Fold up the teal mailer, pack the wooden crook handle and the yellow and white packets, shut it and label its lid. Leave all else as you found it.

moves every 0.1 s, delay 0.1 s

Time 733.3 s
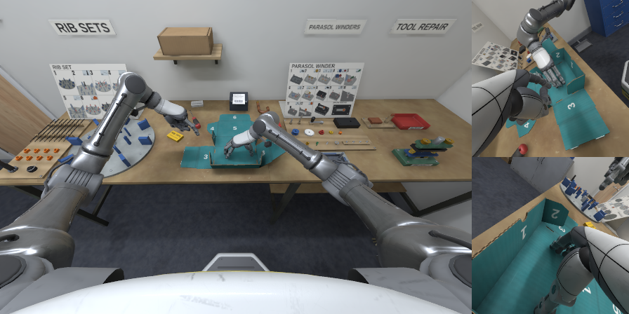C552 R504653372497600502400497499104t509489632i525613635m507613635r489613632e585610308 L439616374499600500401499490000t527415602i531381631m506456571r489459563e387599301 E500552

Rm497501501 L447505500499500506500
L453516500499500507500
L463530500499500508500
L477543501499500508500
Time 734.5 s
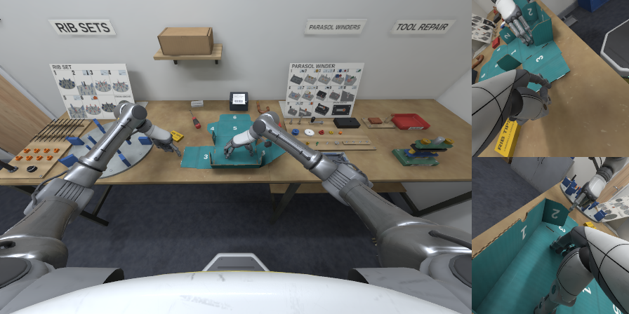C552 R504653372497600501400497499104t509489632i525613635m506613635r489613632e585610308 L412648374481598498402481490000t527415602i531381631m506456571r489459563e381603292 E500552

hold
L503506500500500502500
Rm498500502 L505510500500500504500
L507508501
L509503501
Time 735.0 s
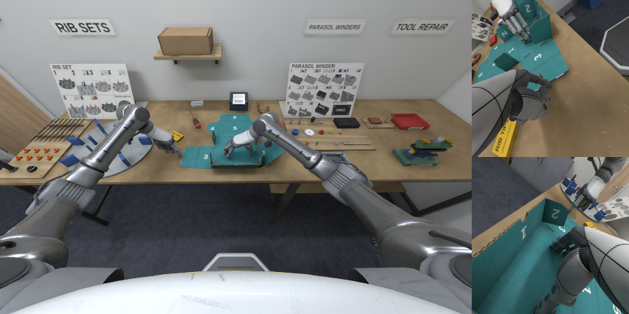C552 R504653372497600501400497499104t509489632i525613635m506613635r489613632e585610308 L413651373479598498403479490000t527415602i531381631m506456571r489459563e381604292 E500552

L507501500
L504503500500500499500i500499500
L500509500501500488500
Rm498501502 L496516500502500477500i501496499
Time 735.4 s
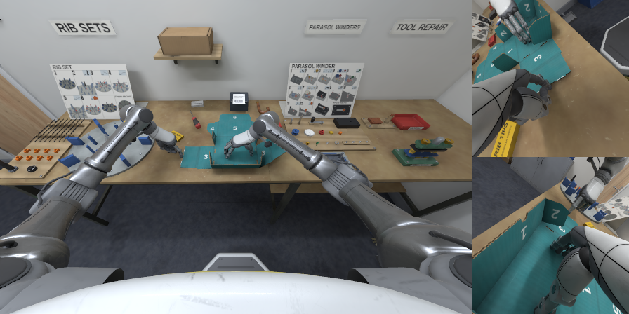C552 R504653372497600502400497499104t509489632i525613635m506613635r489613632e585610308 L415651374479598498403479490000t527415602i530385632m506456571r489459563e382605292 E500552

L494520499503500471500i501494498
L495519500503500471500i501493498
L498509500502500479500i501493497
R501513498498500499500m498501501 L502495500501500490500i501493497
